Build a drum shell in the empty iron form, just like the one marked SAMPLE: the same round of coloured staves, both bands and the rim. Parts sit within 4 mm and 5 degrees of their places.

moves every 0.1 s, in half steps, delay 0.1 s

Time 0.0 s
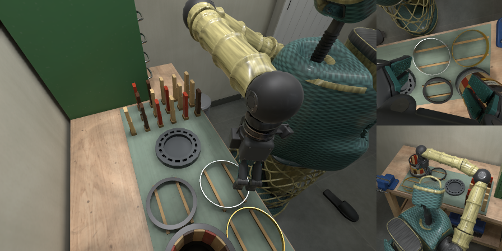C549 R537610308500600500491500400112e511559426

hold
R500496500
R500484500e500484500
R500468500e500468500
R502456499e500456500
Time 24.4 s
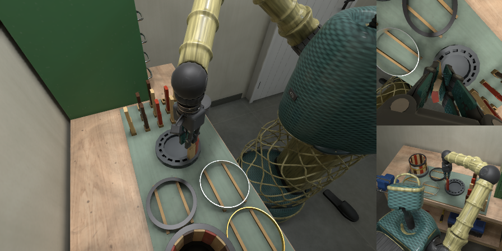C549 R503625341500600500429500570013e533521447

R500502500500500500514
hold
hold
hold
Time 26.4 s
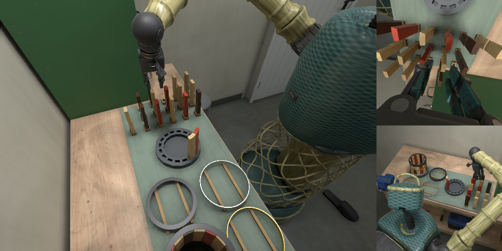C549 R467610402490595530405500469037e532527484

R461522567504486502500
R473532544
R485528525
R493514509
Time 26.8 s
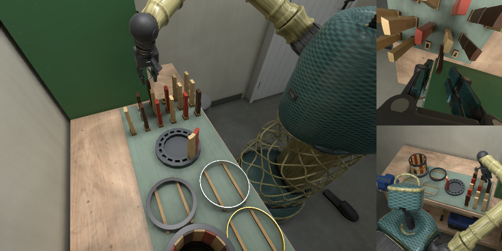C549 R460615415487594531408500461037e532530493

hold
hold
hold
R500518500
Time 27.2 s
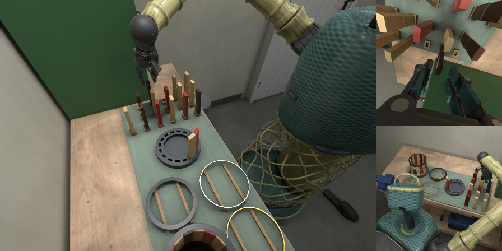C549 R459616415487594531408500461037e532531494

R499536503502502499492
R499544503
R498542501
R500532500
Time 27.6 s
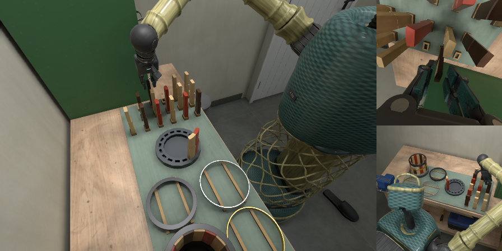C549 R459624416487594532408501462029e531534493

R502520499500500500478
R502508499
R502502499
hold
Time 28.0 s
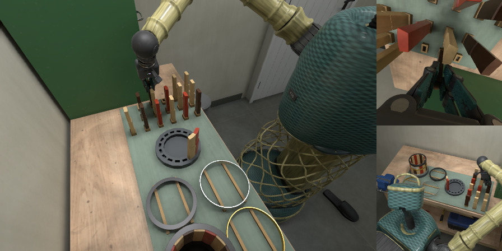C549 R459627416487594532408501462013e529536493

R500498500
R500480500
R500456500
R502424499
R502400499
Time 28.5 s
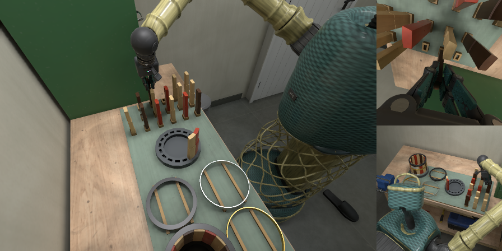C549 R459623416487594532408501461013e530534493

R500384500
R502380496
R505382488501504502500
R510388471501512502500
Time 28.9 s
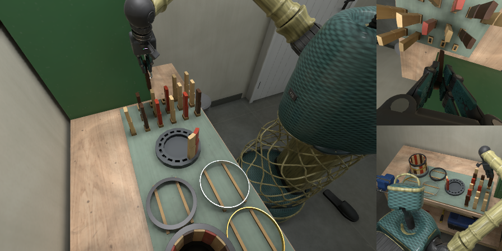C549 R459600416487594531408500461013e536525494

R523412440500528500500
R533440411500544500500
R540470391502552499500
R543488384502554499500
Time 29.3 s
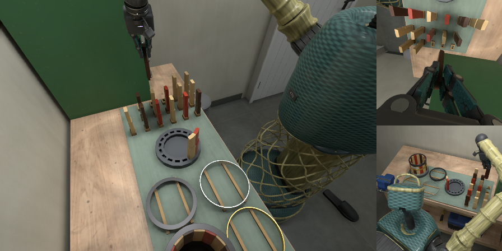C549 R464581404493594533402500480013e539517481

R546498385500556500500
R544500386498556501500
R544500386498556501500
R545500383500556500500
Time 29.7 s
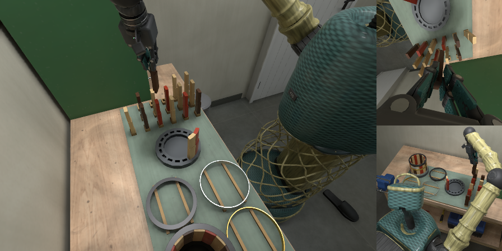C549 R473579379507594534402500522013e537515458

R546504385500556500500e506504404
R547510386500556500500e508506412
R546520389498556501500e505514423
R545538395497556499500e503518431
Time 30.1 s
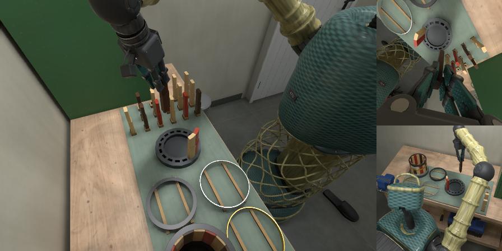C549 R481579357519594529417500555013e538516438

R541564413497554499500e491528457
R536586432498552501500e473542486
R528604465498540501500e453560519
R519612493497528499500e453558535
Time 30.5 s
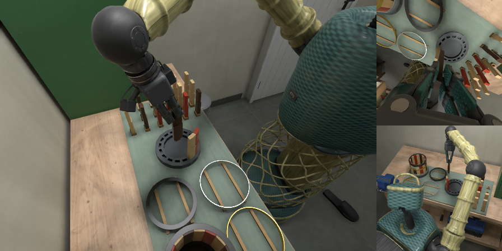C549 R492592334529594518450499586013e536522427

R512604512497514499500e464544533
R508588518e477530523
R505568516
R503550512
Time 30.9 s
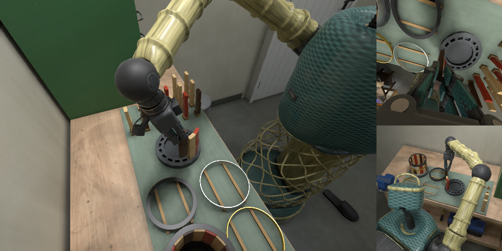C549 R495614335532594514461500592013e528532432

R501526506
R501508502
hold
hold
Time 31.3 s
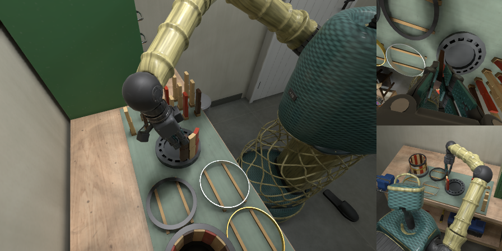C549 R495621336531594513461500592013e527534434

R501500502
R505498504
R508496505
R508498505
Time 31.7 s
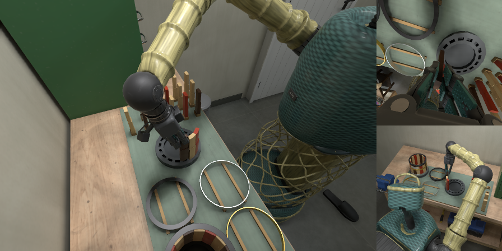C549 R496621337531594513461500592013e527534434

R504502502
R500504500
R499506498
R500508500
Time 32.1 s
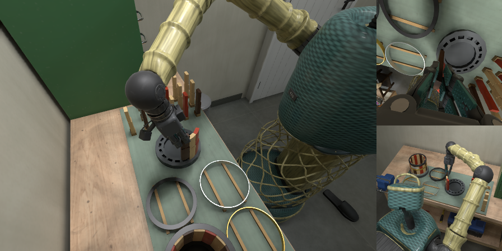C549 R496621337531594513461500592013e527534435

R500508500
R500510500
R502510499
R502512499
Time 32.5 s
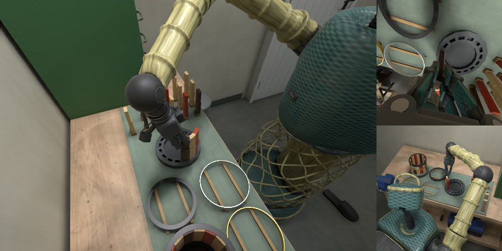C549 R496623337532594513461500592013e526535435

R500510500
R500510500
R500508500
R500506500
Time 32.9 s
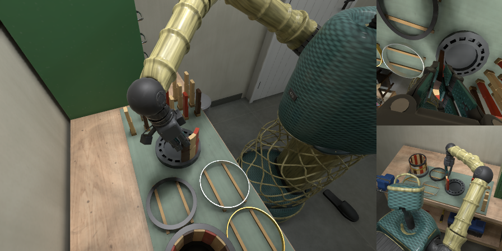C549 R496625337531594513461500592013e526536434

hold
hold
R500500500500500500514
hold
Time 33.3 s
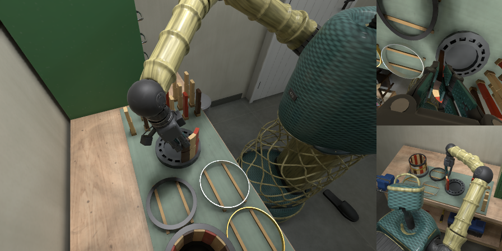C549 R496626337531594513461500592013e526536434

hold
hold
R501492502
R500464500
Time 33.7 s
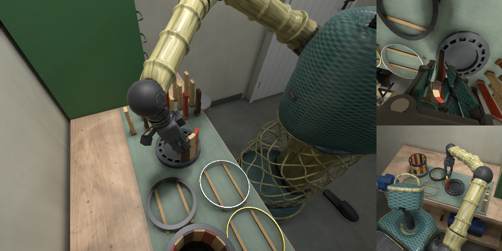C549 R496626337532594513461500592027e526536434

R495436503500498500510
R477424516498486504500
R454432532497468506500
R431460548494446510500
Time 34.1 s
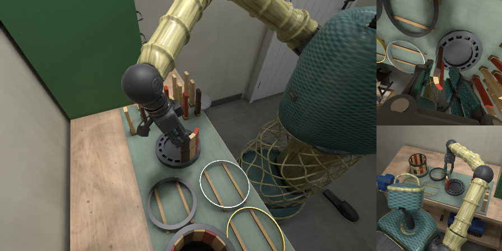C549 R494615339530594514457500590037e528532436

R416486554491426512500
R412498556488418512500e486512548
R412502559486416511500e485514558
R412504559485416509500
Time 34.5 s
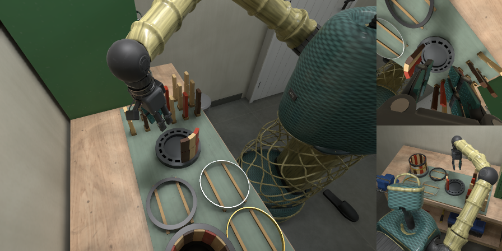C549 R478609350514597518419501559037e526533444

R412504559482416506500
R412504556481416504500
R414508555482420501500
R421516551486432499500
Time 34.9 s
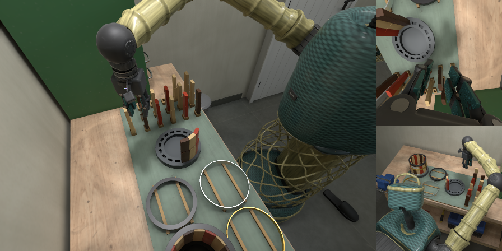C549 R459610362501600509400501501037e522539459

R433528544489446497500
R458538527493468500500
R480540514
R496524505500498500500
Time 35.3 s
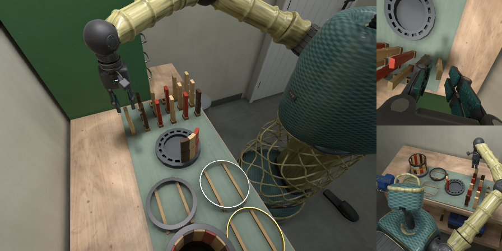C549 R445615372500600500408500462037e518550467

hold
hold
hold
hold
R501502497
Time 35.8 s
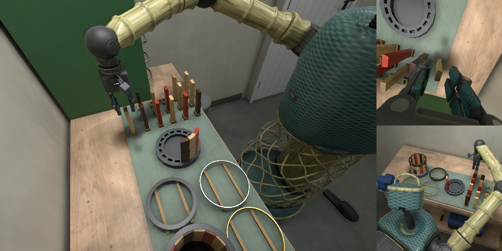C549 R444618372500600500408500461037e517552467

R499512498500502500500
R498524497501502502492
R499532498
R499532498
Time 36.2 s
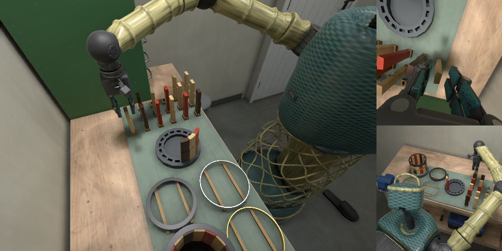C549 R444622372500600501408500462031e517553467

R500524500
R500516500498500501478
hold
hold
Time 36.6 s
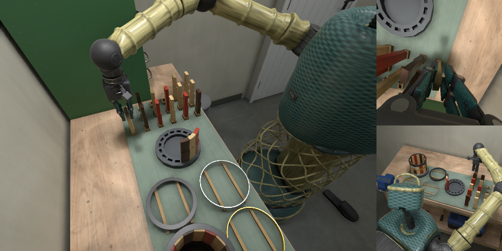C549 R443626372499600500408499462013e516555467

hold
R502496499
R502478499
R503456498500502500500
R514434489500514500500
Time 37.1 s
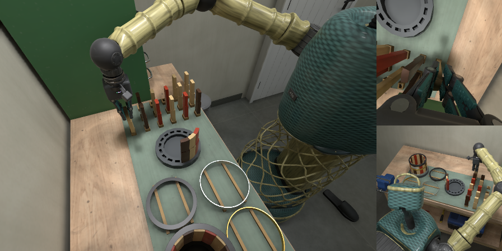C549 R444625372499600500408499462013e516554468

R529426478500530500500
R544442465500554500500
R557466455500576500500
R563486449499586498500e520450472
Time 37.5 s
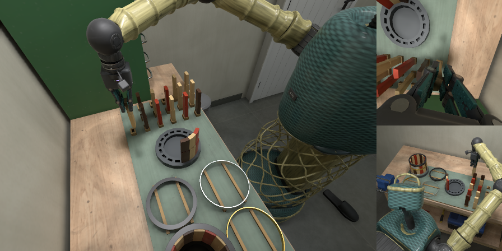C549 R449611368499600500401499484013e519546466

R563492449499588498500
R564496451499588498500
R564498451500588500500
R566500450500588500500
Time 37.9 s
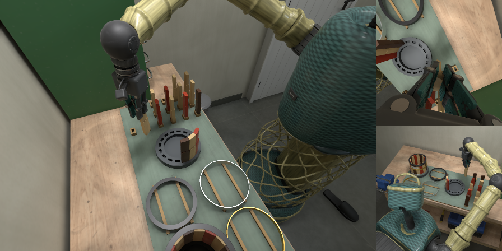C549 R463610357500600500412500547013e524535459

R566498450500590500500
R566500450499590498500
R564504451497586499500e536450451
R560516453498570501500
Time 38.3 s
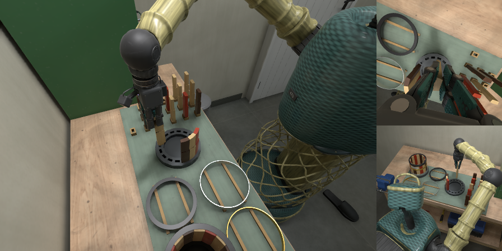C549 R477610346500600500460500592013e530525451

R557526455500552500500
R536538470499528498500
R513542487500510500500
R503528498
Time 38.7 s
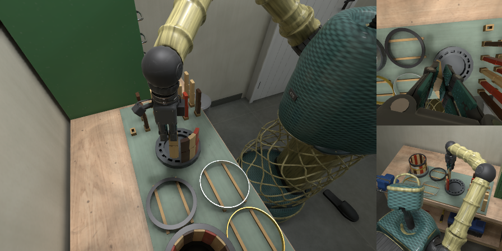C549 R488615337500600500499500600013e535520441

R503508501
hold
hold
hold
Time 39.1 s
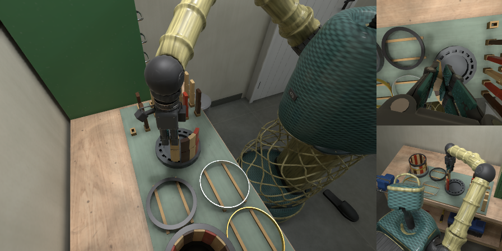C549 R488619337500600500500500600013e534521440

R504500502
R509502504501500497500
R509502504
R504504502502500499500
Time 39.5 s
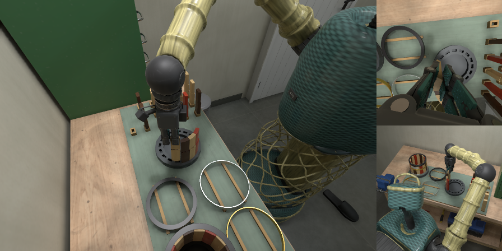C549 R489619337500600500499500600013e534520441

R501504502
R502506499
R500506500
R500508500
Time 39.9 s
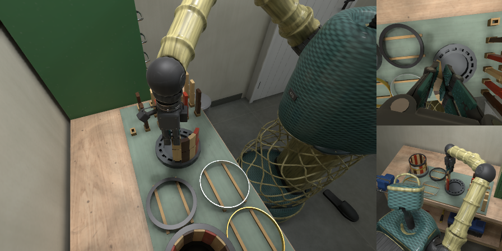C549 R490620338501600501499499600013e534521441

R500508500
R502510499
R500510500
R500510500
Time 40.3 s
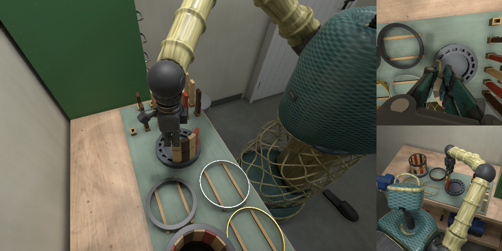C549 R490622338501600501499499600013e534522440

R500510500
R502510499
R502508499
R501504502
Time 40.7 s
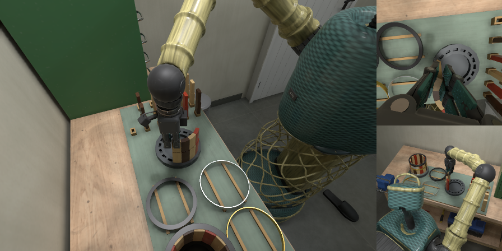C549 R490625338501600501499499600013e533522440

hold
hold
hold
R500500500500500500514
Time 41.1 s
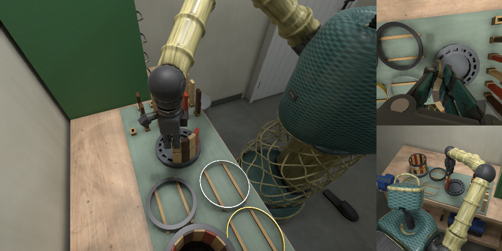C549 R490625338501600501499499600013e533523440

hold
hold
hold
R502490499500500500510
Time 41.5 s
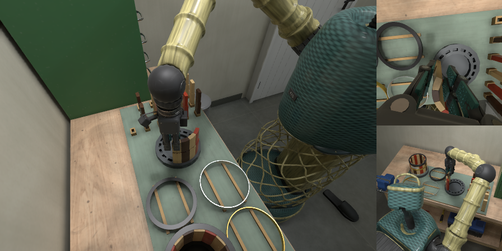C549 R490625338501600501499499600027e533523440

R501456502
R504432514500490500500
R509438546500466500500
R513462573500440500500
